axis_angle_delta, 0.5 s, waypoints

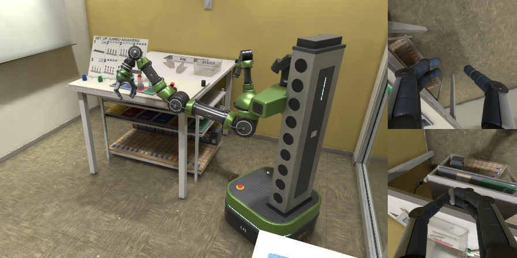R 691 -307 770, 41 -3 -91, -63 71 -31, 6, tips 0 -12 146, 12 11 147, -12 11 147. L 592 640 836, 0 0 -100, 2 100 0, 44, tips 0 31 145, 12 -30 146, -12 -30 146. Base. Camera -882 1322 1437, 70 -55 -45, -61 -79 2

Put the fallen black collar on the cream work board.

right position: -1.0 19.2 11.0; rotation: -0.02 -0.29 0.96 21.4; gripper: 0.0; thumb: 0.0 0.5 -0.2; index: 0.0 -0.5 -0.2; middle: 0.0 -0.5 -0.2
left position: 0.0 0.0 0.0; gripper: 4.3; thumb: 0.0 0.0 0.0; index: 0.0 0.1 0.0; middle: 0.0 0.0 0.0
base: 0.0 0.0 0.0
